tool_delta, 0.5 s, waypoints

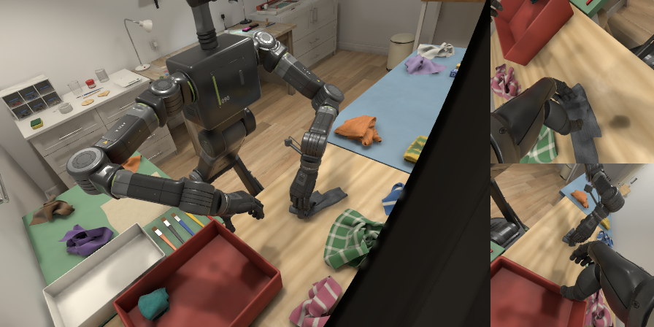R -119 639 513, 0 100 -1, 73 0 68, 60, tips 15 9 124, 21 84 125, 4 84 125, -13 85 122, -28 87 109. L 84 766 688, 25 95 21, 71 -32 62, 50, tips 15 -15 124, 21 -79 125, 4 -81 126, -12 -79 122, -28 -80 109. Base. Camera 1619, -11 64 76, 99 17 0

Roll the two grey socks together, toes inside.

R500500500500500500501t500500500i500501500m500500500r500500500l500500500 L493468488499500500499t500500500i500501500m500501500r500500500l500500500 B500500500
